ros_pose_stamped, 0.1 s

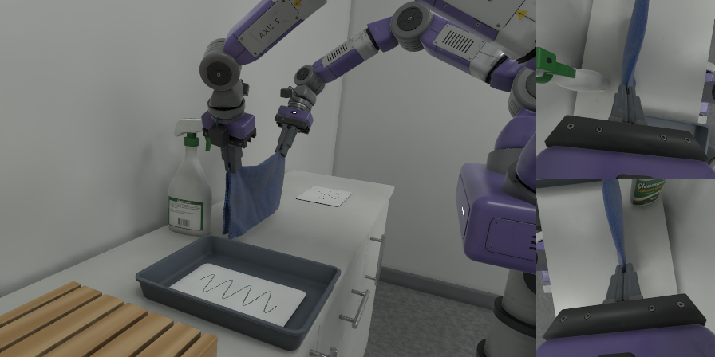R 595 -174 183, 12 47 -87, 99 0 13, 5. L 593 98 184, 12 -47 -87, -99 0 -14, 4. Camera 214 767 338, 39 -89 -23, -91 -42 7
right_pose: {position: {x: 0.5947, y: -0.1736, z: 0.1829}, orientation: {x: -0.673, y: -0.696, z: -0.217, w: 0.125}}
right_gripper: {position: 0.0047}
left_pose: {position: {x: 0.5930, y: 0.0976, z: 0.1841}, orientation: {x: 0.673, y: -0.695, z: 0.220, w: 0.124}}
left_gripper: {position: 0.0042}

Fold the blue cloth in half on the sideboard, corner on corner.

right_pose: {position: {x: 0.5687, y: -0.1739, z: 0.1679}, orientation: {x: -0.673, y: -0.696, z: -0.218, w: 0.124}}
right_gripper: {position: 0.0009}
left_pose: {position: {x: 0.5670, y: 0.0973, z: 0.1681}, orientation: {x: 0.673, y: -0.695, z: 0.221, w: 0.123}}
left_gripper: {position: 0.0007}
